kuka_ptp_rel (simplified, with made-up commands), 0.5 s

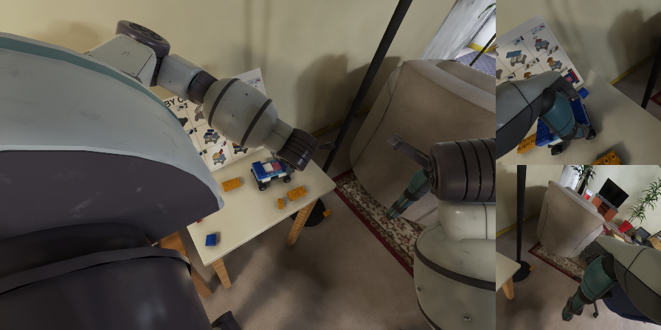R joints 56 9 -46 122 6 -115 49, 595 72 1000, 0 0 -100, 100 0 0, 119, tips 21 -14 152, 30 130 154, 6 130 155. L joints 71 71 -84 127 30 -98 144, 507 410 822, 14 -2 -99, -20 -98 -1, 57, tips 22 -20 153, 30 -97 154, 5 -97 154. Torso joints 498. Base. Head 58 53. Camera 141 62 1457, 31 51 -80, 85 -52 0

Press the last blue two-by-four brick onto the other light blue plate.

R: PTP_REL {A1 -0.04, A2 0.03, A3 0.00, A4 0.08, A5 0.00, A6 -0.02, A7 0.01}
L: PTP_REL {A1 0.20, A2 0.16, A3 0.29, A4 0.38, A5 0.31, A6 -0.38, A7 -0.17}
L: GRIP(42.4)
